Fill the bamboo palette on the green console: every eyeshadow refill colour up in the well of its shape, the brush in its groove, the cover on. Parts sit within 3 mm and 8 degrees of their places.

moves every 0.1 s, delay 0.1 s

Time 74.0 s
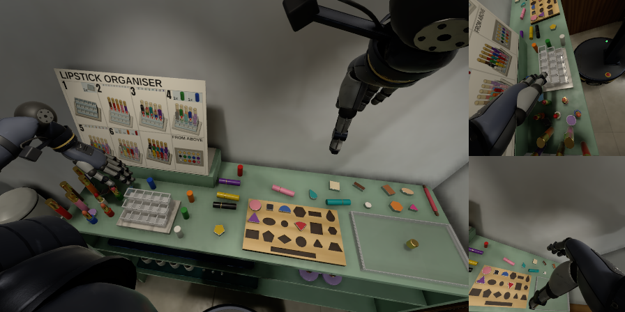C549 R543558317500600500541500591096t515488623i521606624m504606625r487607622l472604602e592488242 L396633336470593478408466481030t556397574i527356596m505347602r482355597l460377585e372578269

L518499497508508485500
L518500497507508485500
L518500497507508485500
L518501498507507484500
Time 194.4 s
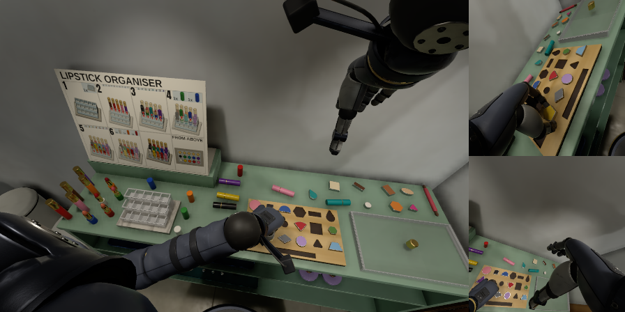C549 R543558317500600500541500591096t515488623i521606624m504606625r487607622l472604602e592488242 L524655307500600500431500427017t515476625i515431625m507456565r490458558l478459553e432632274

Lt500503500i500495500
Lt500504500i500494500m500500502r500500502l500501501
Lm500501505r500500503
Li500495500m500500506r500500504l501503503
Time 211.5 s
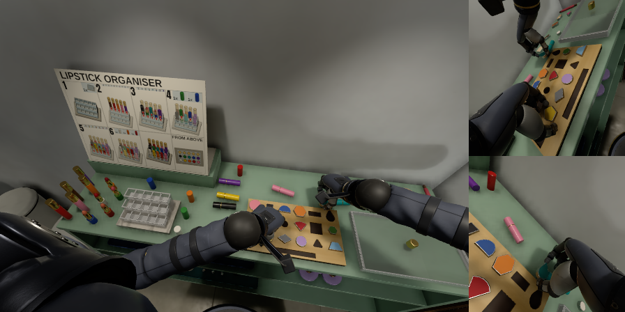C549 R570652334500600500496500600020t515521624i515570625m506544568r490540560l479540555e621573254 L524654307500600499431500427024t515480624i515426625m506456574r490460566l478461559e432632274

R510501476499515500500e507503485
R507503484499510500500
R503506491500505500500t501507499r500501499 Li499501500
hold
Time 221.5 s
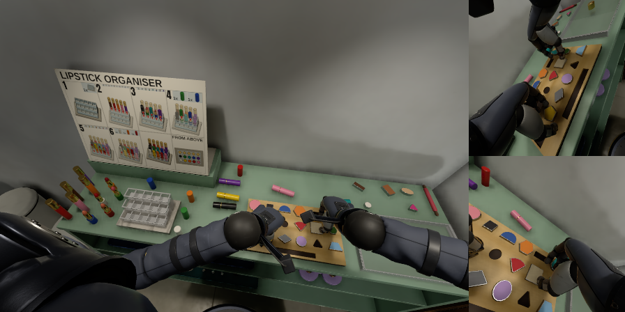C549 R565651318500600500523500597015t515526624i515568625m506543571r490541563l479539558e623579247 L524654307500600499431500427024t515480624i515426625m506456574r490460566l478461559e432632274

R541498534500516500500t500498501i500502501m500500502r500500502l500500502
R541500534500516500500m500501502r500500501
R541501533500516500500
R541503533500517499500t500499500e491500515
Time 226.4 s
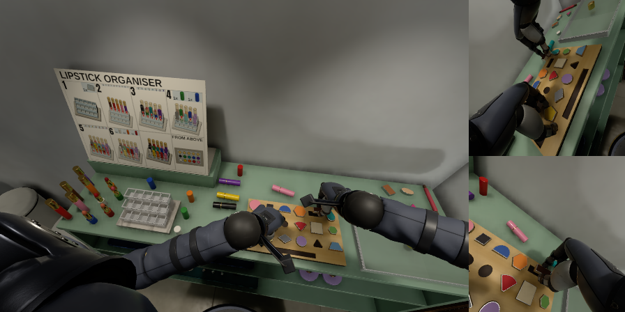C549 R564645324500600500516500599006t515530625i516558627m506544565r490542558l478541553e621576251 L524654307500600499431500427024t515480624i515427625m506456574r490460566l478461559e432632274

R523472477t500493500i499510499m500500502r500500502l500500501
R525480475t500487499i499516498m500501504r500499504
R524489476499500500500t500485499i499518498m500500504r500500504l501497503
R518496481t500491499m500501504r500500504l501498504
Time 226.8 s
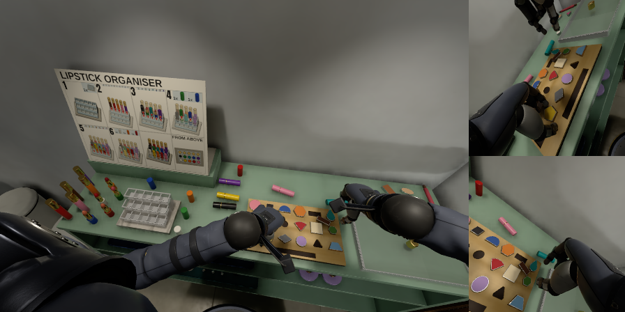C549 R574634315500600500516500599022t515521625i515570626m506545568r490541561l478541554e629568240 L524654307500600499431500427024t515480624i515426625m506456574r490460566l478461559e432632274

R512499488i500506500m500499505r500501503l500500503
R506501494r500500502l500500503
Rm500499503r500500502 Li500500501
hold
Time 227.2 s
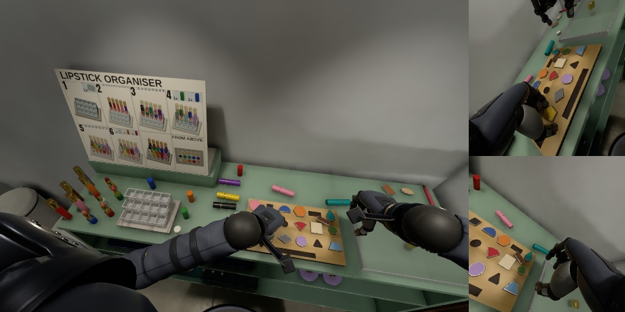C549 R578634310500600500516500599033t515514624i515580625m506544573r490541564l478540558e632566231 L524654307500600499431500427024t515480624i515426625m506456574r490460566l478461559e432632274

Rm500500501r500499501l501500501
R500500501t500505500i500496500r500499501
R497500503500503500500t500512500i500488500
R494501505500506500500t500512500i500488500 Li500500499
R490504509500510500500t500501500i500498500e493505521
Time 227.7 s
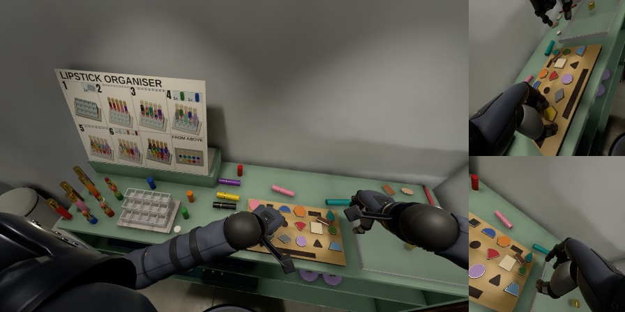C549 R577634311500600500519500598022t515521624i515573625m506544574r490540566l479539559e632567232 L524654307500600500431500427024t515480624i515426626m506456574r490460566l478461559e432632274

R486507512500513500500t501505499i501495499m500500498r500500498l500500499
R484512513500515500500t500502500i500497500m499500500r500500501l500500501
R483518514500516500500t500503500m500500501r500500501
R485526512500515499500t500499501i499501501m500500501r500500501l500500501
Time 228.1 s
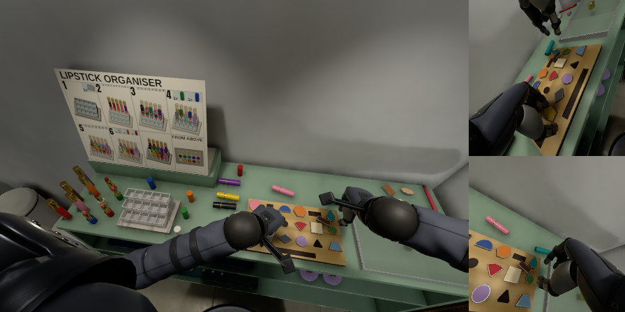C549 R571638315499600500538501592014t515526624i516567625m506544573r490540566l479539559e627571243 L524654307500600499431500427024t515480624i515426625m506456574r490460566l478461559e432632274

R488530510500512499500t500503500i500496499m500500499r500500499l500500499
R493526506500507500500t500502500i500499500m499500500r500500499l500500499e487516512
R497518502t500503499i500495499m500500499e493508505
R499509500t500500501i500501500m500500501
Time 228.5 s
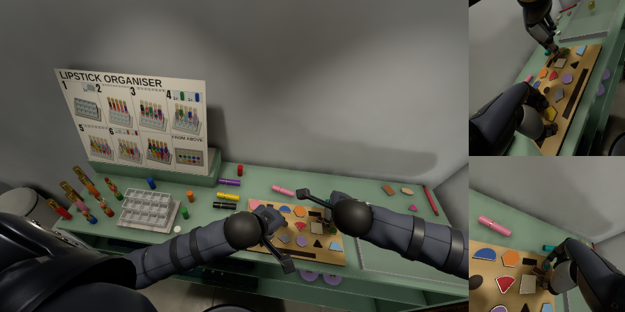C549 R567650319500600499552501586012t515528624i516565625m506543574r490540566l479539559e619580252 L524655307500600499431500427024t515480624i515426625m506456574r490460566l478461559e433632274

Rt500499500
hold
Li500500501
R500501500
R500506500
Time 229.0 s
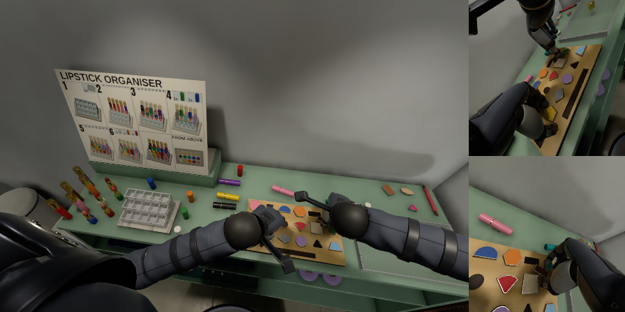C549 R567651319500600499551501586013t515527624i516566625m506543574r490540566l479539559e618582253 L524655307500600499431500427024t515480624i515426626m506456574r490460566l478461559e432632274

R500511499
R500508499
hold
R501504500 Li500500499
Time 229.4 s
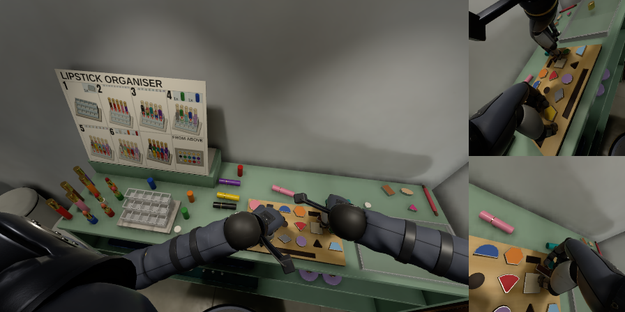C549 R567654319499600500551501586012t515527624i516566625m506543574r490540566l479539559e618583253 L524655307500600500431500427024t515480624i515426626m506456574r490460566l478461559e432632274

hold
R501505500501500499500t501502501i500497500
R502507500t501503501 Li499500500
R502510499i500496500
R503511499500501499500t501505500i500496500
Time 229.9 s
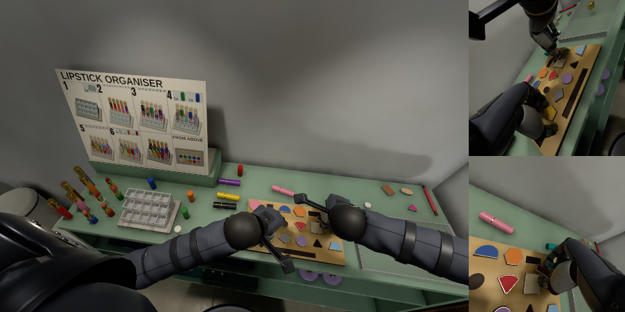C549 R567653320500600501551500586011t514527625i516564625m506543574r490540566l479539559e618583253 L524655307500600500431500427024t515480624i515426625m506456574r490460566l478461559e433632275

R503511500t501506500i500496500 Li500501500
Ri500496500
Rt501506499i500496500
Rt501508499i500496500
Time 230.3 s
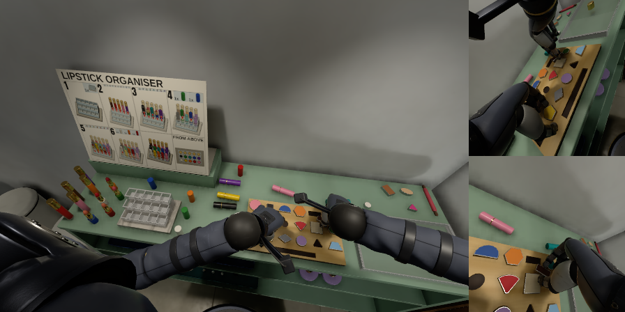C549 R567653320500600501552500586008t514528625i516559625m506543574r490540566l479539559e618583253 L524655307500600500431500427024t515480624i515426625m506456574r490460566l478461559e433632275

Ri500499500
Ri500501500
Rt501509500
R503509500t501509499
R503505501500499499500t501510499
R502502503500495499500t501511499
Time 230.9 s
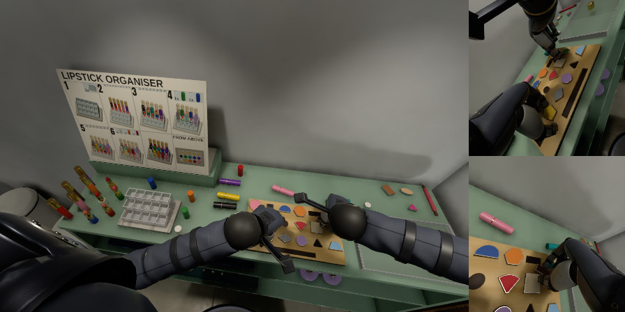C549 R567653320499600500552500586007t514530626i516559626m506544574r490540566l479539559e619583253 L524655307500600500431500427024t515480624i515426625m506456574r490460566l478461559e433632275

R499502506501491499500
R496502508501487499500t501504499i501495499e501493503 Li500499500
R494503509500484499500t502506497i502490497m500500497r500500498l500500498
R493503510500483499500i501490497r500500497
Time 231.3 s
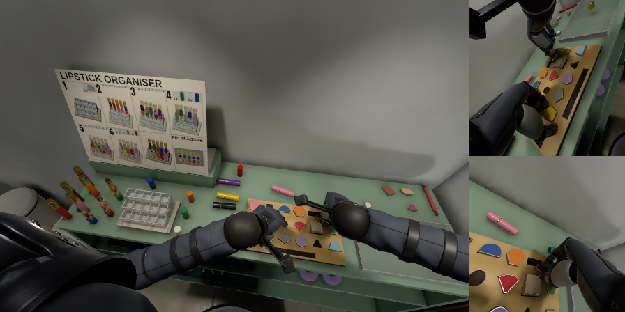C549 R566653322500600500540500591001t514536626i516560626m506544574r490540566l479539559e619581253 L524655307500600499431500427024t515480624i515426625m506456574r490460566l478461559e432632274

R494504509500485500500t501510497m500500497l501500497
R495505507500488500500m500500497r500500497
R497506505500492500500m500500497r500500497l501501498
R498507503500495500500m500500497l500500498
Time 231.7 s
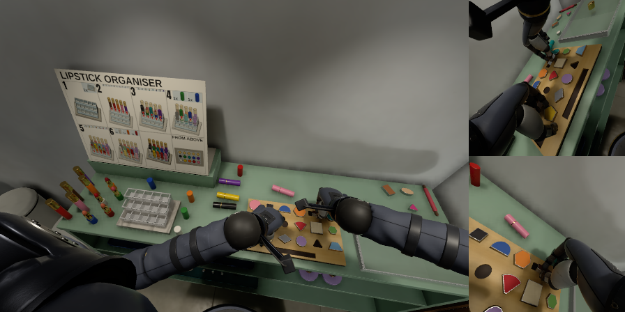C549 R564654325501600500520499598000t514537624i516556625m506544571r490540562l479539556e619579254 L524654307500600499431500427024t515480624i515426625m506456574r490460566l478461559e432632274

hold
Rm500500497r500501498l500501498
hold
hold
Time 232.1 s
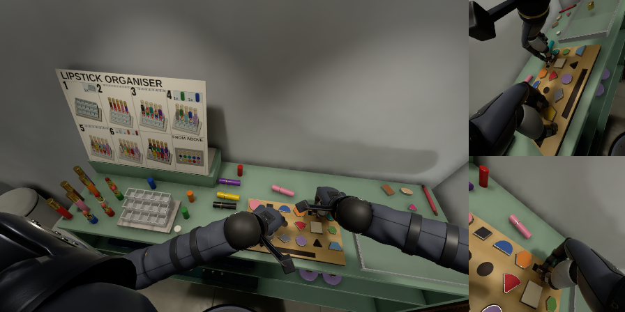C549 R563654326501600501515499599000t514536625i516555624m506544568r490540560l479540554e619579254 L524655307500600500431500427024t515480624i515426625m506456574r490460566l478461559e433632275

R499503501t501505499i500498500
R499501501t500501500i500499500m500500501r500499501l500499501
R500499502t500498500i500501500
R500496501t501497500i500503500
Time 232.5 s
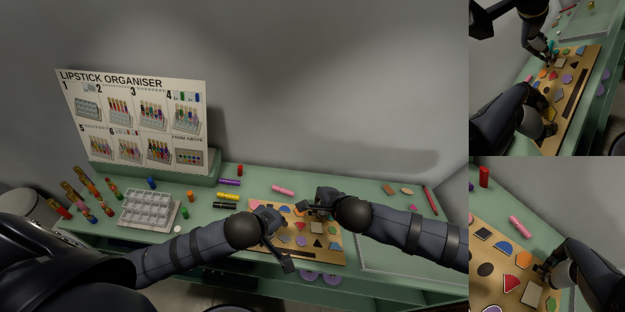C549 R563653326501600501515499599000t513535625i516555625m506544567r490540559l479540554e619578254 L524655307500600499431500427024t515480624i515426625m506456574r490460566l478461559e432632274

R501496500500500501500t500497500i499505500
R503497500499500502500t501492499i499509500m500500502r500500502l500500501
R502498500t501492499i499510500m500499503r500500503l500500502
Ri499508501m500499504r500501503
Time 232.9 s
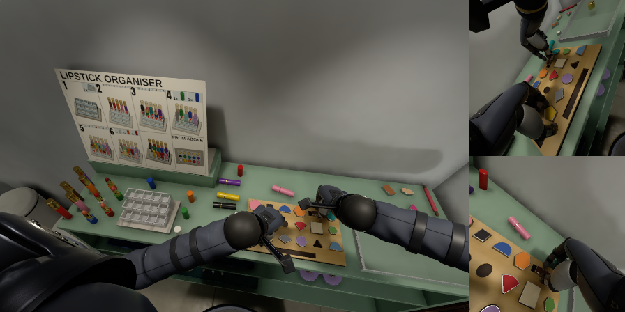C549 R564652326500600500515500599008t514530625i516561625m506544568r490540561l478540555e620577253 L524654307500600499431500427024t515480624i515426625m506456574r490460566l478461559e432632274

Rt501497500m500499504r500501503l500500502
Ri500502500m500500502r500500502
Ri500501500m500500502r500500502l500500502
Rm500501502r500500502 Li500501500
hold
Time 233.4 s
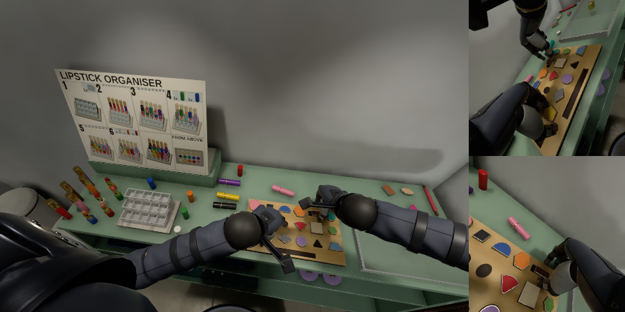C549 R564652326499600500515500599015t515525624i515568625m506543573r490540565l478540558e620577253 L524655307500600499431500427024t515480624i515426625m506456574r490460566l478461559e432632274

Rl501500501
hold
hold
Rl500499501
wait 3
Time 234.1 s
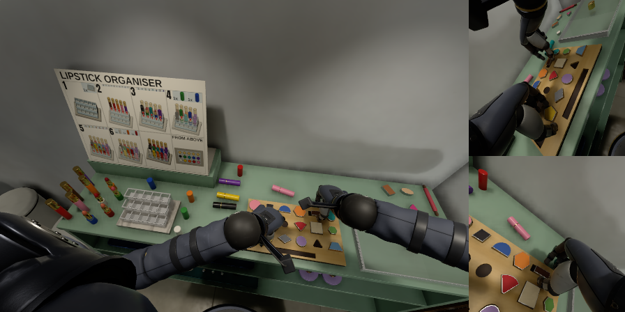C549 R564652326499600500515500599016t515525624i515568625m506544574r490541566l479539559e620577253 L524655307500600499431500427024t515480624i515426625m506456574r490460566l478461559e432632274

hold
hold
Li499501501
hold
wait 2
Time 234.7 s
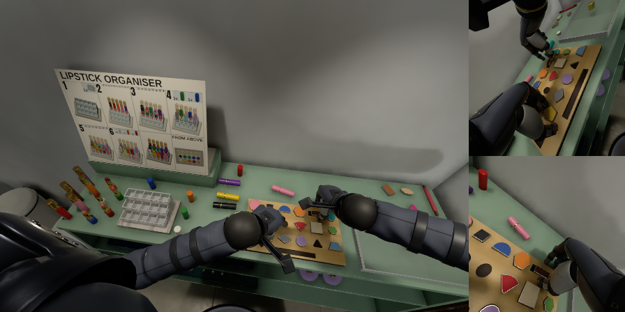C549 R564652326499600500515500599016t515525624i515568625m506544574r490540566l479539560e620577253 L524654307500600500431500427024t515480624i515427626m506456574r490460566l478461559e432632274

Li500500499
hold
hold
hold
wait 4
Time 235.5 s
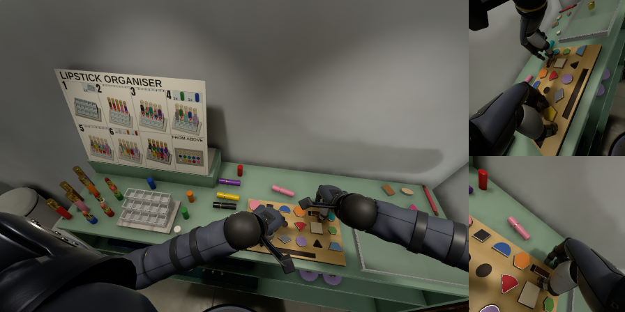C549 R564652326499600500515500599016t515525624i515568625m506544574r490540566l479539560e620577253 L524655307500600499431500427024t515480624i515426625m506456574r490460566l478461559e432632274

hold
hold
hold
hold
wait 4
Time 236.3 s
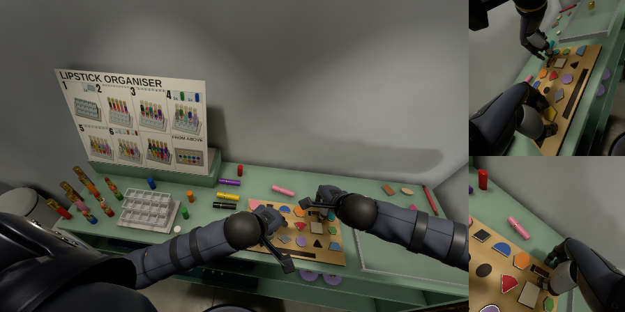C549 R564652326499600500515500599016t515525624i515568625m506544574r490540566l479539560e620577253 L524655307500600499431500427024t515480624i515426625m506456574r490460566l478461559e432632274

hold
R502501499500501500500t500502500i500498500
R503502499t501506499i501493499m500500498r500500498l500501498
R502503499500501500500t500502500i500498500m499500500r499500500l501500500
R501504500t500505499i500495499m500500499r500500499l501500499
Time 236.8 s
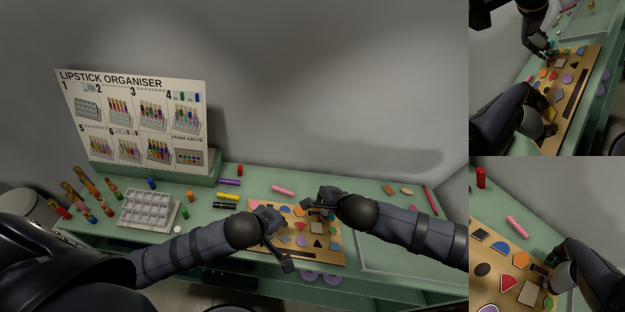C549 R564653325499600500516500599011t515528624i516565625m506544573r490541565l478539559e620577252 L524655307500600499431500427024t515480624i515426625m506456574r490460566l478461559e432632274

R500505500t500499500i499500500m500500501r500500501l500500501
R499505500t500504499i500495499m500500499r500500499l500500499e499500502
R500504500t500498501i500502501m500500501r500500501l500500501 Li501500500
hold
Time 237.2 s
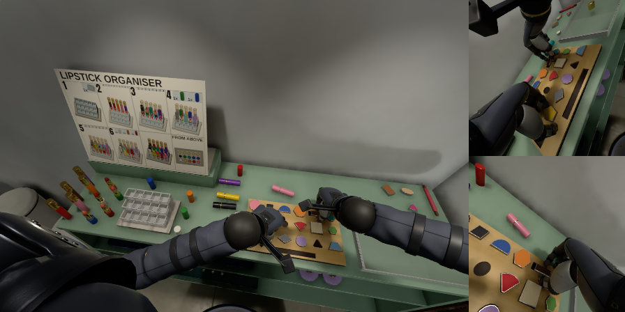C549 R564655325499600500517500599008t515530623i515562625m506544573r490540565l479539559e620578253 L524654307500600499431500427024t515480624i515426625m506456574r490460566l478461559e432632274

hold
Ri499505500
Ri499505500 Li499500501
hold
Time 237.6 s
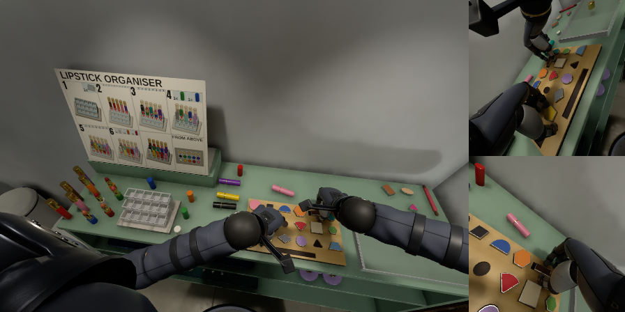C549 R565655326499600500517500599011t515528624i516564625m506544574r490540566l479539560e620578253 L524654307500600499431500427024t515480624i516426625m506456574r490460566l478461559e432632274

Rt500505500i500498501
Rt500506500 Li499500500
Ri500496500
Rt500505500i501493500
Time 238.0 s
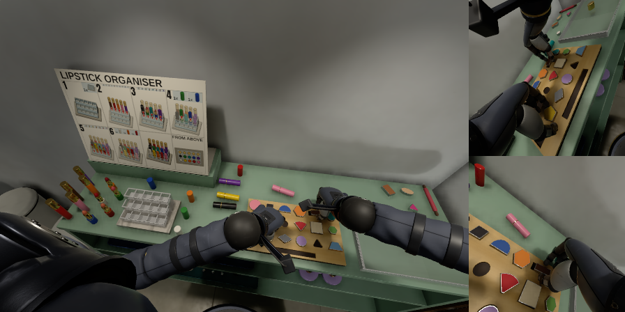C549 R565654326500600500517500599007t515532625i515565626m506544574r490540566l479539560e620578253 L524654307500600499431500427024t515480624i515427626m506456574r490460566l478461559e432632274

Rt500505500i501493500 Li500500499
Rt500499500i501493500
Rt500503499i501494498 Li500499499
Rt500508497i501491496m500500497r500500497l500500498
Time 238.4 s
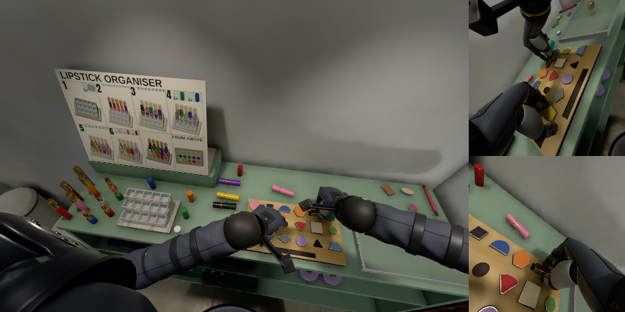C549 R565654326500600500517500599004t515533625i516561627m506544574r490540566l479539560e620578253 L524654307500600499431500427024t515480624i515427625m506456574r490460566l478461559e432632274

Rt501509497i501493497l501500497 Li499499500
Rt501510497i501493498m500500497r500500497
Rt501509498m500500497r500500497l501501497
Rm500500497r500500497
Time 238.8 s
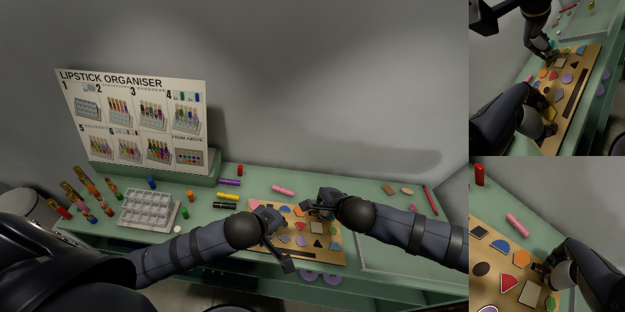C549 R565654326500600500517500599003t515534624i516560626m506544571r490540563l479539557e620578253 L524654307500600499431500427024t515480624i515426625m506456574r490460566l478461559e432632274

Rm500500497r500500497l500500498 Li500500501
Rm500500497r500501497l500500498
hold
hold
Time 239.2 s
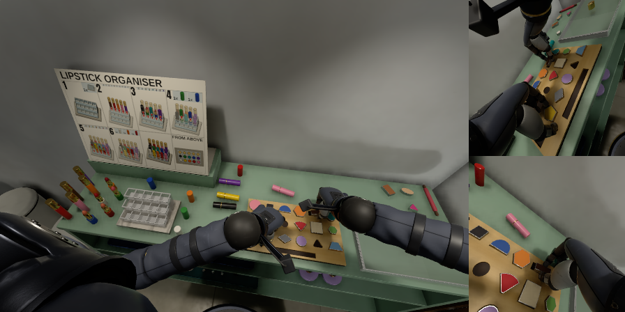C549 R565654326500600500517500599003t515534625i516560626m506544567r490541560l479540554e620578253 L524654307500600499431500427024t515480624i515426626m506456574r490460566l478461559e432632274

R499502500m500500498r499501499l500501499
R498502500
R496502500
R495502500
R496502500 Li500500499
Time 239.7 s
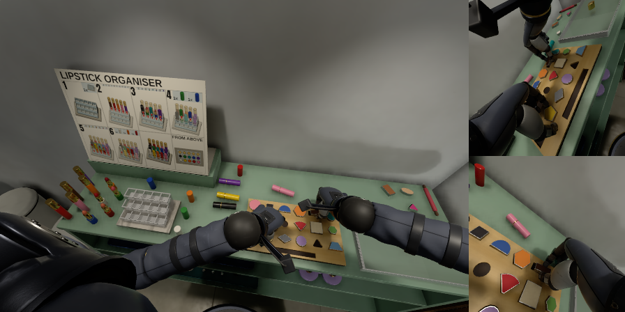C549 R564654326500600500517500599003t515534625i516560626m507544565r490542558l478541553e619578253 L524654307500600500431500427024t515480624i515426626m506456574r490460566l478461559e432632274

R496502500
R496502500
hold
hold
